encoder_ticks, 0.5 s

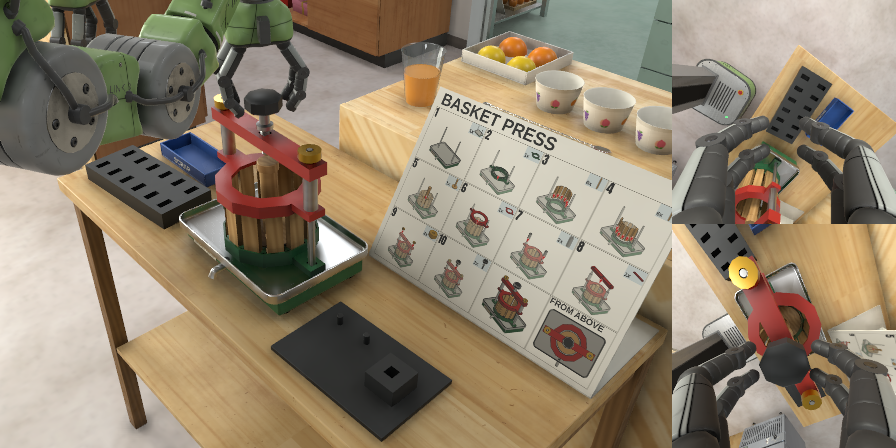R joints -30 16 44 58 108 161 164, 511 52 290, 0 0 -100, 90 -43 0, 60, tips 18 -38 146, 18 38 146, -18 38 146, -18 -38 146. L joints 29 -30 85 60 66 -155 -110, 400 378 284, 0 0 -100, 83 55 -1, 32, tips 18 24 147, 18 -24 146, -18 -24 147, -18 24 147. Torso joints 825. Base. Camera -22 -709 728, 54 61 -58, 75 -66 1
1706,2225,2546,2708,3281,3879,3915,60,18,-38,146,18,38,146,-18,38,146,-18,-38,146,2384,1706,3018,2731,2802,283,801,32,18,24,147,18,-24,146,-18,-24,147,-18,24,147,825,0,0,2048

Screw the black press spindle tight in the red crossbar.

1706,2183,2661,2600,3375,3772,3342,61,18,-38,146,18,39,146,-18,39,146,-18,-38,146,2384,1706,3019,2731,2802,283,802,32,18,24,147,18,-24,146,-18,-24,146,-18,24,147,825,0,0,2048
